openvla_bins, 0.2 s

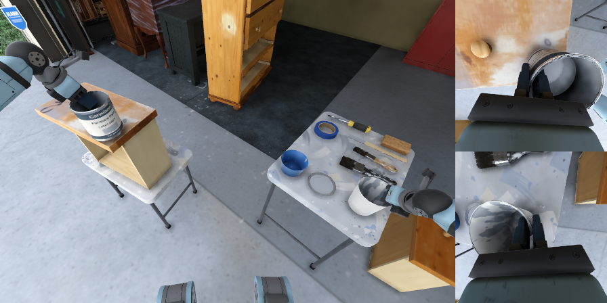R 550 159 672, 17 15 97, 88 42 -21, 10. L -451 -163 641, 24 38 89, 75 51 -42, 11. Camera 1337, 0 -64 -76

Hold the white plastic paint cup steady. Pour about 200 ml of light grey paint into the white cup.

116 114 117 128 125 124 0 137 119 120 131 128 131 0
